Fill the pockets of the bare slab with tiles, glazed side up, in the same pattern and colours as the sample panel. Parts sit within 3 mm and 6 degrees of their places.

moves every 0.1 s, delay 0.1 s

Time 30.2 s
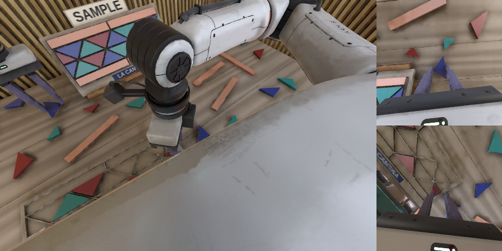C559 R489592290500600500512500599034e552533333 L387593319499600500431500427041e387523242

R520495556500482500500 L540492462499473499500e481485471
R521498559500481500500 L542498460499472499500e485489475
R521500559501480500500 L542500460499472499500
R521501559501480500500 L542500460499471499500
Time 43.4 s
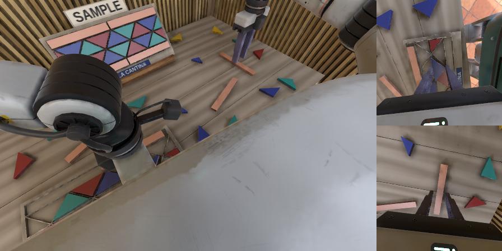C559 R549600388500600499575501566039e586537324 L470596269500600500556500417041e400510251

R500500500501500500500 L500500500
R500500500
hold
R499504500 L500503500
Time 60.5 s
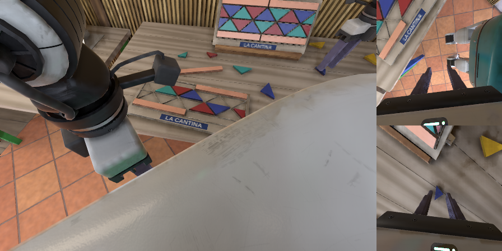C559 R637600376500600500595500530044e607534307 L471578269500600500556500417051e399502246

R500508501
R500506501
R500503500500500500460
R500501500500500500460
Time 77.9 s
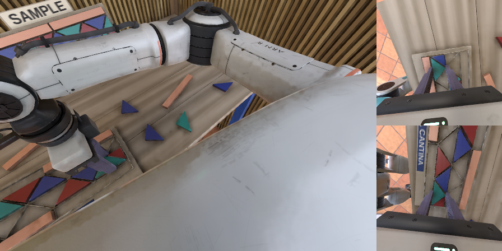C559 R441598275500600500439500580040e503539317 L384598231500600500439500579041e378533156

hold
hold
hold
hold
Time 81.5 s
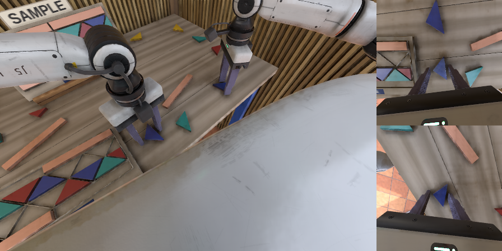C559 R529602350500600500485500599048e597537317 L466602298500600500570500572059e405518256

R500500500500500500460 L501500500500500500460
L501500500500500500490
R500498500 L500498500500500500490
R497486498 L498486498500501500490
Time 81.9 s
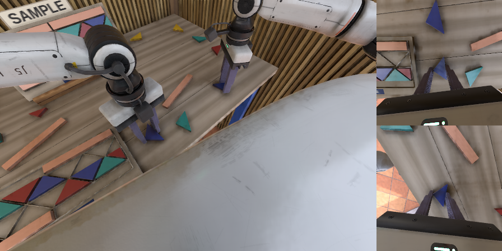C559 R529602350500600500485500599041e597537317 L466602298500600500570500572041e405518257

R492474494500499500500 L494474495500504500500
R478471485500496500500 L485472488500512500500
R463476476500494500500 L476477481500519500500
R452485468500493500500 L468486474500524500500
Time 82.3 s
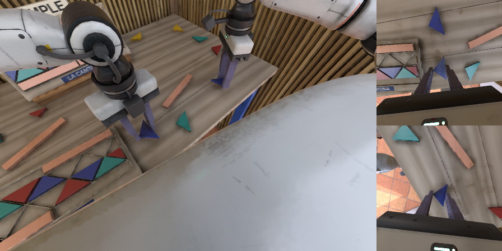C559 R522592345500600501481499598040e590536321 L461592294500600500578500562041e398512250

R446494463500492500500e458499522 L464493471499527500500
R444498462499491500500e450498522 L464497470499528500500
R444500462499491500500 L464500469499529500500e470504462
R444500462499492500500 L463501469499529501500
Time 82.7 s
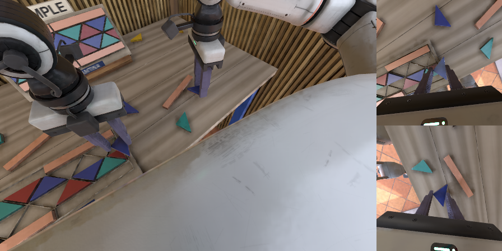C559 R499588329501600500469500595040e569534330 L446588281501600500597499525041e384513234

R444499462500492501500 L463499470500528501500
R444501462500492501500 L464501469499529500500
R444500462500492501500 L464500470499529500500
R444500462500491501500 L463500470499529500500
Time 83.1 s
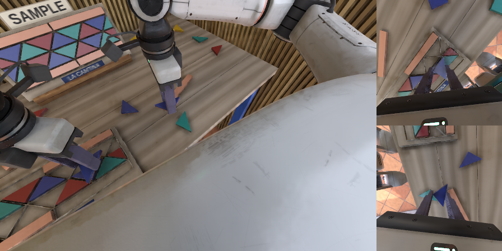C559 R474589312501600500458500591040e541535332 L430589268500600500598500481041e373518214

R444500463500491501500 L463500470500529500500
R444501463500492501500 L464501469500529501500
R445502463500492501500 L464502470499528501500
R450506466500492501500 L467505473499526500500
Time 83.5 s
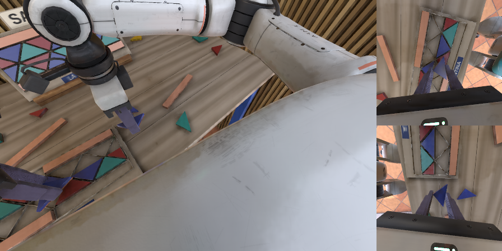C559 R450589295501600500446501584040e513535324 L414589254500600501581500441041e370523190

R457509472500493502500 L473509477499522500500
R472512483e477501484 L483512486500514501500
R487512493500498501500 L492512494500507501500
R496507499 L497507498
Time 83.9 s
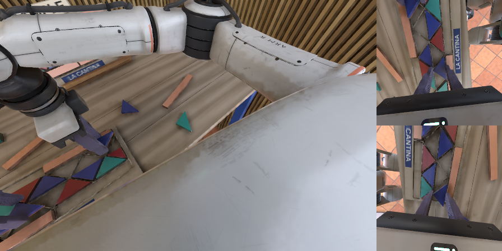C559 R434594285501600501440500580040e501535316 L403594246500600500562500422041e371528178

hold
hold
hold
R500504501 L502503500
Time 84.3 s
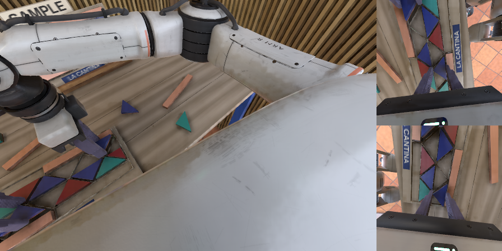C559 R434595285500600500439500579040e501536316 L403595246500600500561500421041e370528178

R500507501 L503507500
R500506500 L502507500
R500504500 L500504500
R500503500 L500502500
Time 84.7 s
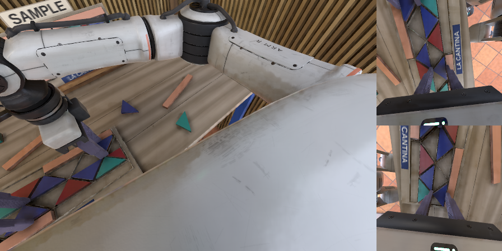C559 R434597285500600500439500579040e501537316 L404597246500600500561500421041e370528178

R500501500500500500510 L500501500500500500510
R500500500500500500508 L500501500500500500507
hold
hold
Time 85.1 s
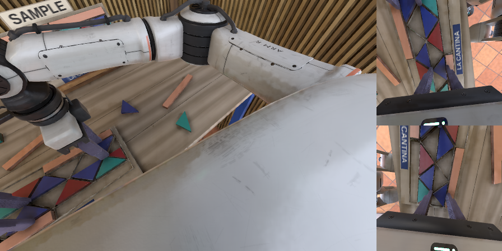C559 R434598285500600500439500579050e501537316 L404598246500600500561500421041e370529178

hold
hold
R500499500 L500498501
R502491501500502500500 L501491503500498500500e500493504
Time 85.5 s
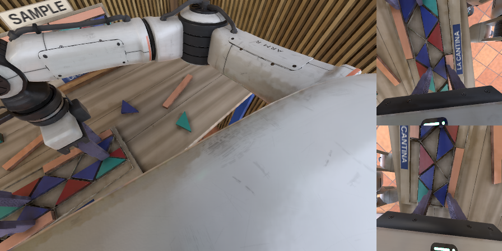C559 R434598285501600500439500579048e501537316 L404597246500600500561500421048e370529178

R506483503500506501510 L504483509500494500510
R518481508500517500500 L512481524500484500500
R530484513500529500500 L520484540500473500500
R538490518500538500500 L525491552500465500500
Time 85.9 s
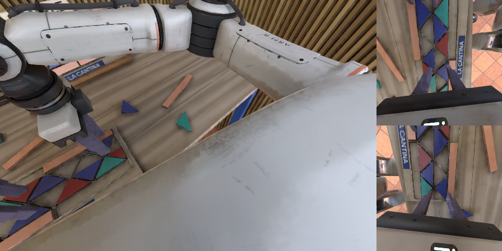C559 R439591287500600501455499589048e504535319 L407591253500600500574500433048e370525185

R543496519499543500500 L529496559500461500500e510484570
R545499519499545499500e543501520 L530499561500459500500e517485569
R545500520499545499500 L530499561501458500500
R545500520500544499500e548491515 L530500561501458500500
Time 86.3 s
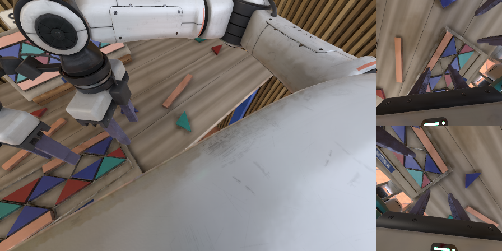C559 R460589297499600500527500596058e527535329 L421589282500600499600500495058e377517222

R545501519500544499500e549488511 L529501562501458500500
R545502519499545499500e550494507 L529502562501458500500
R544504519499544499500 L529505560501459501500
R540511518500540499500 L526512555502463501500
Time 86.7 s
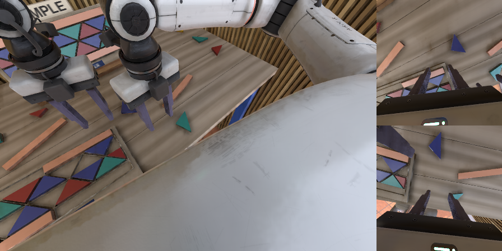C559 R480590305499600500581500558058e549533333 L434590309500600498584501555058e394517247

R533517515500534499500 L522518547502469500500
R521522509500522499500 L513522531502480500500
R511521504500510500500 L505522515501490501500
R503513501500504500500 L500514505
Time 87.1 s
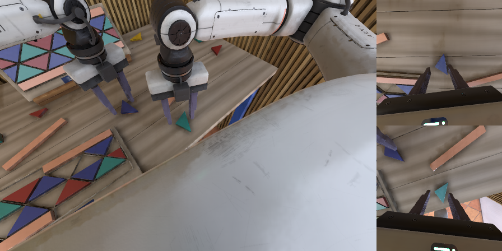C559 R490598310500600500596500526058e562537332 L441598323500600499562501579058e406522258

L499505501501499500500
hold
R500500500
hold
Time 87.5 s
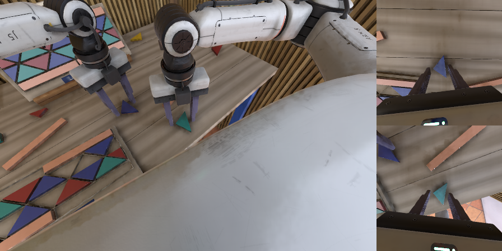C559 R490600310500600500597500525058e562538332 L441599323500600500561500579058e406523258

R500504501500499500500 L499504501
R500507501 L499507501
R500506501 L499507500
R499503500 L500504500
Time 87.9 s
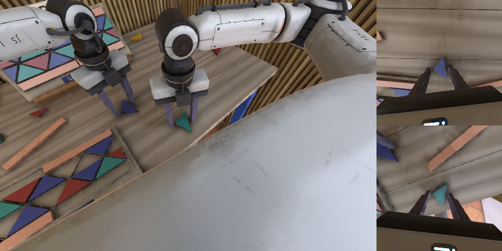C559 R490602310500600500597500526058e562539332 L441601323500600500561500579058e406523258

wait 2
R500500500500500500460 L500500500500500500460
R500500500500500500460 L500500500500500500460
R500500500500500500460 L500500500500500500460
hold
